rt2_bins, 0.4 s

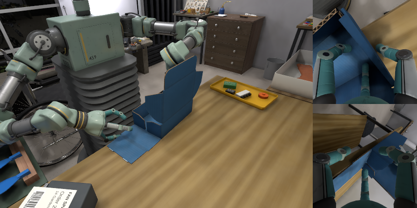R 411 -125 16, 26 79 -55, 17 52 84, 70, tips 0 -43 146, 37 22 146, -37 22 147. L 471 122 21, -1 13 -99, -4 99 13, 59, tips 0 36 147, 33 -23 146, -33 -17 147. Base. Camera 907 -396 485, -62 56 -56, 69 72 -5

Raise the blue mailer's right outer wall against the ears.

0 128 128 128 128 128 128 128 128 128 128 128 128 128 128 128 128 128 128 128 128 128 128 155 128 128 128 127 131 128 129 128 128 128 128 128
